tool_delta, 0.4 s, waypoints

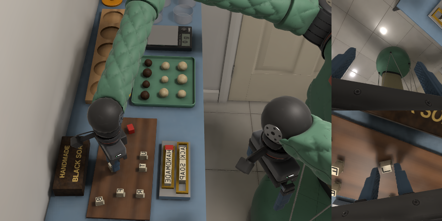R -142 1001 672, 0 100 0, -51 0 86, 28. L 221 787 481, 0 100 0, -36 0 93, 110. Camera 1038, 1 76 66, 100 -1 0

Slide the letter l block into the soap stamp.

R500500506500500500500 L500500500500500500500
